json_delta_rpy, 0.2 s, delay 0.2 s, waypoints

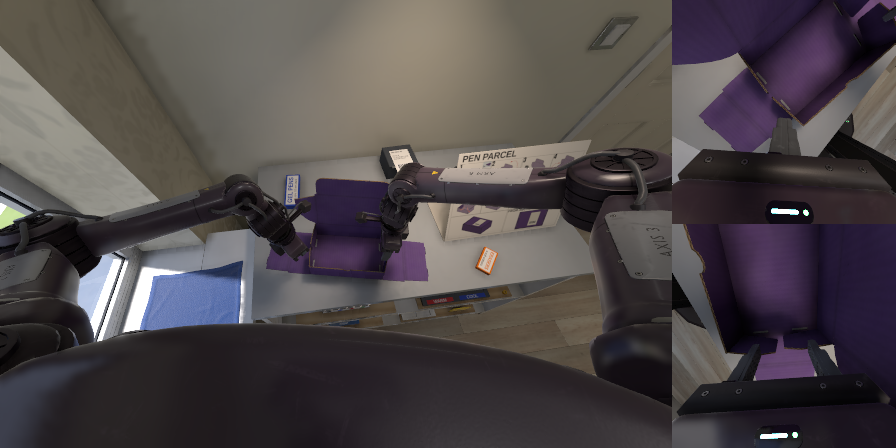R 464 -120 861, 1 0 -100, 100 0 1, 68. L 413 129 890, 10 -24 -97, -72 -68 9, 0. Base. Camera 123 6 1537, 52 4 -86, 8 -100 0

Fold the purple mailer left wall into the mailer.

{"right": {"position": {"x": -4.8, "y": 0.0, "z": -7.6}, "rotation": {"roll": 0.2, "pitch": 0.4, "yaw": 0.0}, "grip": 0.62}, "left": {"position": {"x": 12.5, "y": 48.4, "z": -3.5}, "rotation": {"roll": 4.2, "pitch": 3.3, "yaw": 15.6}}, "base": {"forward": -0.1, "left": -0.4, "turn_left": 0.0}}
